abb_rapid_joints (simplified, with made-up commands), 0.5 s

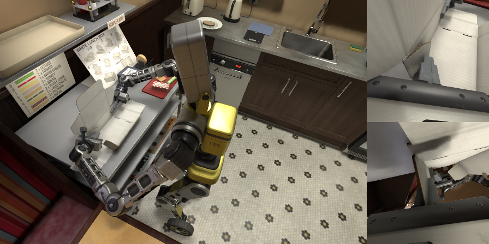R joints 74 34 -96 60 -18 58 -100, 547 -74 49, 1 93 -36, -100 1 0, 3. L joints 41 39 -43 85 100 -57 114, 529 104 38, 24 -83 -50, -97 -21 -12, 0. Torso joints 403. Base. Camera -33 612 938, 14 -64 -75, -95 -30 9
T_ROB_R: MoveAbsJ [73.9,34.5,-96.0,60.5,-17.8,57.7,-100.2], v10, fine, tool0;
T_ROB_R: g_MoveTo 2.5;
T_ROB_L: MoveAbsJ [40.8,39.0,-42.8,85.1,100.4,-56.5,113.8], v10, fine, tool0;
T_ROB_L: g_MoveTo 0.0;
Set_torso [403.1];
Set_base [0.0,0.0,0.0];

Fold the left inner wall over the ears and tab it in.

T_ROB_R: MoveAbsJ [74.0,34.1,-96.5,60.4,-18.4,57.7,-100.2], v10, fine, tool0;
T_ROB_R: g_MoveTo 0.0;
T_ROB_L: MoveAbsJ [33.8,58.3,-35.4,94.3,113.1,-71.0,107.4], v300, fine, tool0;
T_ROB_L: g_MoveTo 40.0;
Set_base [-0.1,0.0,0.0];
